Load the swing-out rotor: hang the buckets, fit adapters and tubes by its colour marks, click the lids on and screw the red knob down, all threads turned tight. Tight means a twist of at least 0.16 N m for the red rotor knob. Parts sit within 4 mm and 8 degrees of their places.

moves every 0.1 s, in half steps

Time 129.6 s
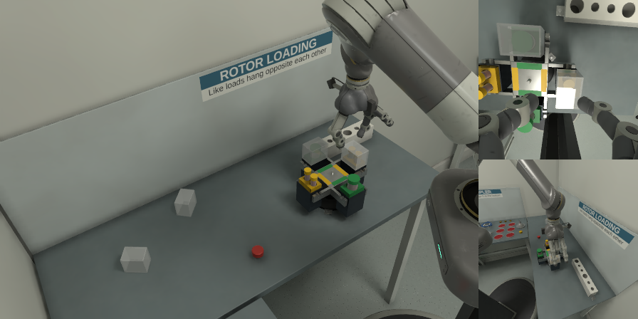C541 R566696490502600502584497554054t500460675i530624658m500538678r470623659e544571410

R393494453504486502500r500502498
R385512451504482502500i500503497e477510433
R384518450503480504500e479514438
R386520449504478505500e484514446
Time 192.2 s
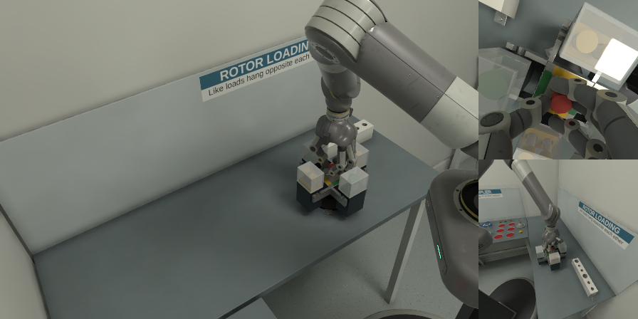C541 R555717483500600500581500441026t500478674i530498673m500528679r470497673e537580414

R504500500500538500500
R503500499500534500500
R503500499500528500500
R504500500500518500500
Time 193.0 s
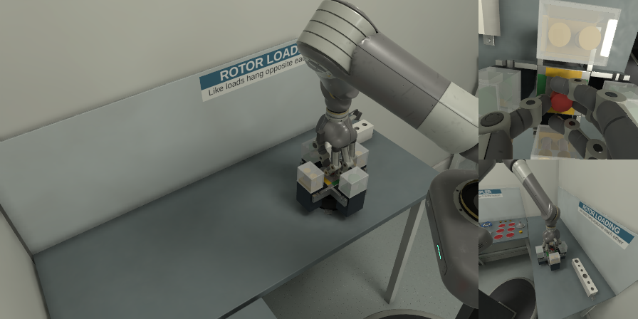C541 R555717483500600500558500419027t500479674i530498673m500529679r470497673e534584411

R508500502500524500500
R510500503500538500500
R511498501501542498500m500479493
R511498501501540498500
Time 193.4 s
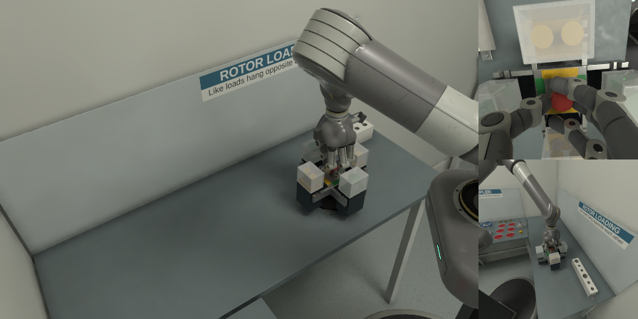C541 R555717483500600500537500407026t500479674i530498673m500529679r470497673e532587409

R509500500500534500500
R507500499500528500500i500499500m500478493r500499500
R504500497500516500500
R504500497500506500500
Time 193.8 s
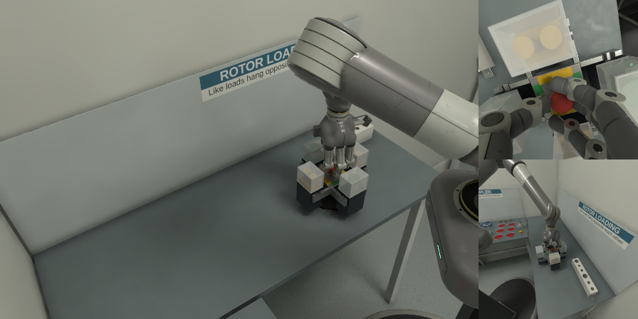C541 R555717483500600500519500402026t500479674i530498673m500529679r470497673e530589408

hold
hold
R503500495t500509497m500489497
R504498493t500499500m500499500
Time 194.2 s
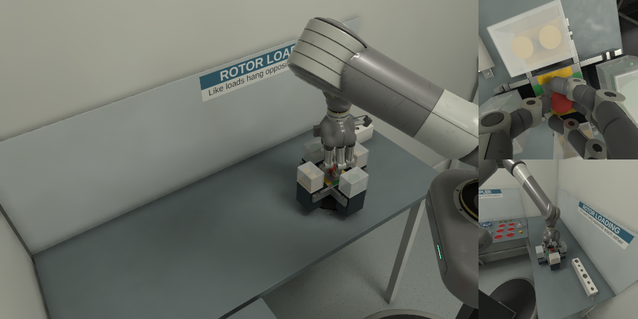C541 R555717483500600500518500402027t500479674i530497673m500529679r470497673e530589408

R504498493t500499500i500502500m500502500r500502500
R504492493t500498500i500503500m500503500r500503500
R505470496t500498499i500505500m500505499r500505500
R504442497t500502499i500501500m500501500r500501500
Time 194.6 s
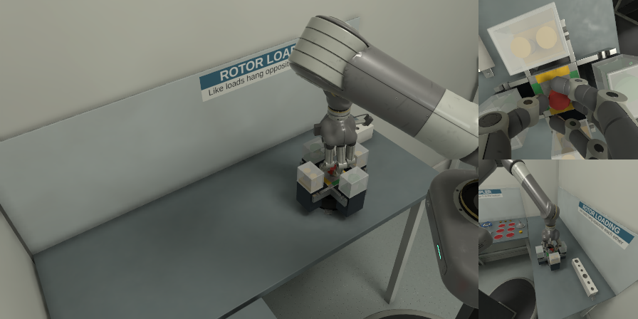C541 R556714483500600500517500402033t500475675i530500673m500531679r470499673e531587406

R501414498t500493500i500516503m500507500r500516503
R500398500t500483501i500526504m500513500r500525504
R500408500t500474501i500535504m500521499r500534504
R500430500t500480501i500529503m500515499r500534503
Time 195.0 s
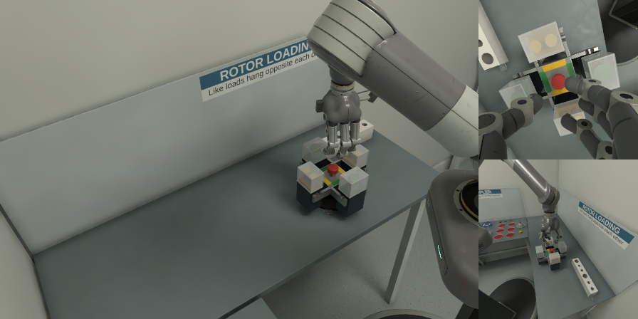C541 R556694482500600501517501402057t500463676i530522677m500543679r470521677e537575398

R500462500t500489500i500523501m500507499
Rt500497500m500499500
Rm500495500r500506500
Ri500503500
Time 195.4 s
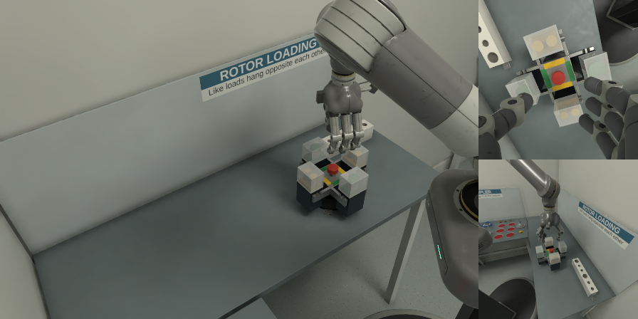C541 R556689482500600500517500402073t500452676i530544678m500549678r470544678e539573397

hold
hold
hold
hold
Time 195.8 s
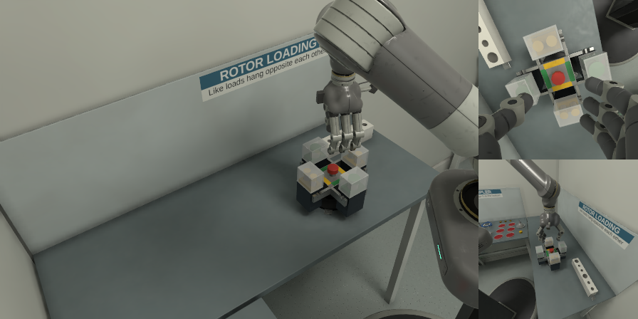C541 R556689482500600500517500402070t500452676i530545678m500546678r470545678e539573397

hold
hold
hold
hold
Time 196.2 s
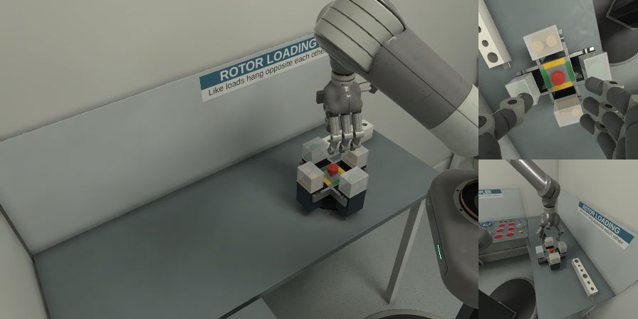C541 R556689482500600500517500402070t500452676i530545678m500546678r470545678e539573397

done
